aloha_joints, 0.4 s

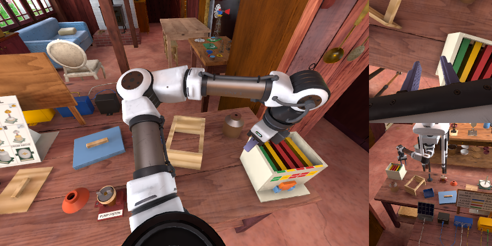R joints -12 107 73 124 -106 -102 40, 499 -282 217, 16 8 -98, 44 -90 0, 39. Torso joints 666. Base. Camera 250 -14 600, 70 -12 -70, -17 -99 0
[-0.217, 1.859, 1.282, 2.157, -1.851, -1.777, 0.702, 0.35, 0.666, 0.000, 0.000, 0.000]

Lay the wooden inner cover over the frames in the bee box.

[-0.531, 1.867, 1.266, 2.188, -1.888, -1.759, 0.667, 0.33, 0.665, 0.000, 0.000, 0.000]
